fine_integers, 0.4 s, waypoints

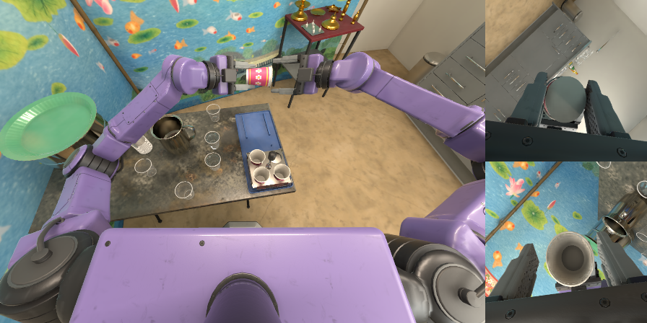R 577 -110 365, 45 82 -35, -61 0 -79, 71. L 578 -24 363, 45 -82 -35, 61 0 79, 45. Base. Head 0 63. Camera 113 0 698, 45 0 -89, 0 -100 0
57672,-10987,36530,-16600,9856,422,7101,57756,-2393,36310,16598,9843,-406,4517,0,0,0,-34,11060

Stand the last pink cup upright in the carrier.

57635,-8064,36567,-16594,9853,412,7101,57765,-2356,36316,16599,9840,-410,4431,-4,1,15,-35,11053
